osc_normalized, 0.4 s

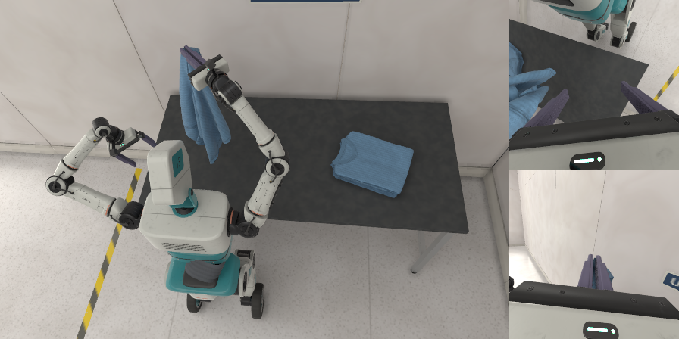R 462 -26 1636, 71 71 -1, 71 -71 0, 7. L 317 241 1172, 11 -34 -93, -41 84 -35, 128. Base. Camera -527 -461 2553, 50 14 -86, 11 -99 -9

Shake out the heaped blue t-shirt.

[-0.002, 0.027, -0.622, 0.000, 0.000, 0.000, 0.88, 0.008, 0.034, -0.004, -0.111, -0.002, 0.134, -1.00, 0.000, 0.000, 0.000]
